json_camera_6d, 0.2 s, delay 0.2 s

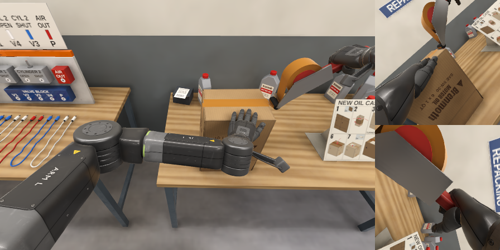R 523 -177 608, 45 30 84, -39 -78 48, 10, tips 3 15 126, 20 41 65, 5 40 65, -10 34 62, -20 33 60. L 193 55 594, 17 38 91, -36 88 -30, 31, tips 55 -104 74, 27 -144 96, 4 -154 101, -18 -145 97, -40 -123 85. Base. Head 0 43. Camera 1482, 0 -72 -69
{"right": {"position": [0.523, -0.177, 0.608], "rotation": [-0.803, 0.547, 0.235, -0.391, -0.783, 0.484], "gripper": 0.010, "thumb": [0.003, 0.015, 0.126], "index": [0.020, 0.041, 0.065], "middle": [0.005, 0.040, 0.065], "ring": [-0.010, 0.034, 0.062], "little": [-0.020, 0.033, 0.060]}, "left": {"position": [0.193, 0.055, 0.594], "rotation": [0.917, 0.274, -0.289, -0.358, 0.883, -0.302], "gripper": 0.031, "thumb": [0.055, -0.104, 0.074], "index": [0.027, -0.144, 0.096], "middle": [0.004, -0.154, 0.101], "ring": [-0.018, -0.145, 0.097], "little": [-0.040, -0.123, 0.085]}, "base": [0.000, 0.000, 0.000], "head": [-0.001, 0.759]}

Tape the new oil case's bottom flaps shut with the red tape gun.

{"right": {"position": [0.507, -0.171, 0.615], "rotation": [-0.842, 0.505, 0.190, -0.373, -0.800, 0.470], "gripper": 0.007, "thumb": [0.003, 0.022, 0.126], "index": [0.021, 0.043, 0.060], "middle": [0.005, 0.042, 0.058], "ring": [-0.011, 0.036, 0.055], "little": [-0.019, 0.036, 0.055]}, "left": {"position": [0.192, 0.061, 0.598], "rotation": [0.917, 0.275, -0.291, -0.367, 0.867, -0.337], "gripper": 0.015, "thumb": [0.056, -0.104, 0.075], "index": [0.027, -0.139, 0.102], "middle": [0.005, -0.148, 0.108], "ring": [-0.017, -0.141, 0.102], "little": [-0.040, -0.123, 0.085]}, "base": [0.000, 0.000, 0.000], "head": [-0.004, 0.759]}
